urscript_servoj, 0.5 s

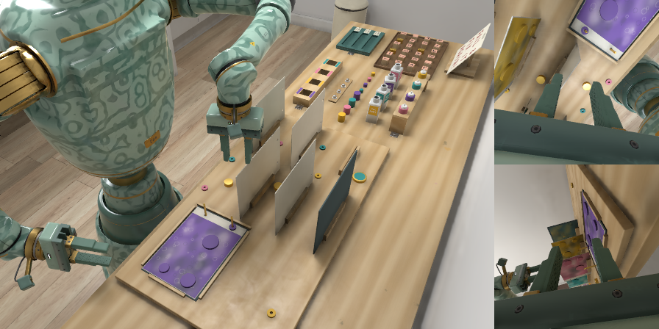R joints -51 18 24 125 140 -39 -7, 279 -318 83, 89 42 -17, -15 -9 -98, 40. L joints 105 9 -96 93 127 -100 44, 440 -25 207, 1 -2 -100, -94 -33 0, 38. Torso joints 324. Base. Camera 820 -576 813, -39 61 -69, 86 52 -3
servoj([-0.8936, 0.3222, 0.4244, 2.1846, 2.4412, -0.6781, -0.1236]) # right
rq_move(161) # right
servoj([1.8242, 0.1581, -1.6741, 1.6283, 2.2245, -1.7539, 0.7713]) # left
rq_move(168) # left
set_torso([0.324])
set_base([0.000, 0.000, 0.0000])

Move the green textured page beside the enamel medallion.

servoj([-0.8941, 0.3222, 0.4242, 2.1855, 2.4398, -0.6762, -0.1234]) # right
servoj([1.7662, 0.6318, -1.6067, 2.0563, 2.1235, -1.6793, 0.6004]) # left
